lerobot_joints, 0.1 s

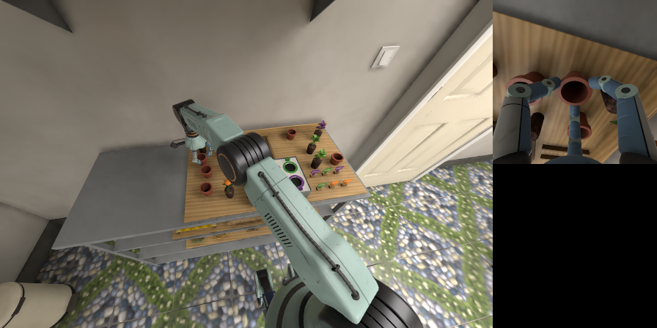R joints -28 61 37 -4 74 44, 590 332 61, 0 1 -100, 97 -26 -1, 48, tips 0 -33 146, 28 16 146, -28 16 146. Torso joints 247. Base. Camera 48 198 668, 60 -10 -79, -16 -99 0
{"j1.pos": -28.4, "j2.pos": 60.6, "j3.pos": 37.5, "j4.pos": -3.8, "j5.pos": 73.9, "j6.pos": 44.0, "grip.pos": 34, "thumb_x.pos": 0.0, "thumb_y.pos": -32.6, "thumb_z.pos": 146.2, "index_x.pos": 27.6, "index_y.pos": 16.0, "index_z.pos": 146.5, "middle_x.pos": -27.8, "middle_y.pos": 16.0, "middle_z.pos": 146.0, "t1.pos": 247.2, "forward.pos": 0.0, "left.pos": 0.0, "turn_left.pos": 0.0}

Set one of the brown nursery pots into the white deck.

{"j1.pos": -28.4, "j2.pos": 58.4, "j3.pos": 37.3, "j4.pos": -3.8, "j5.pos": 76.2, "j6.pos": 44.1, "grip.pos": 24, "thumb_x.pos": 0.0, "thumb_y.pos": -21.9, "thumb_z.pos": 142.9, "index_x.pos": 13.0, "index_y.pos": 7.7, "index_z.pos": 141.1, "middle_x.pos": -14.9, "middle_y.pos": 9.0, "middle_z.pos": 142.0, "t1.pos": 247.3, "forward.pos": -0.1, "left.pos": -0.1, "turn_left.pos": 0.0}
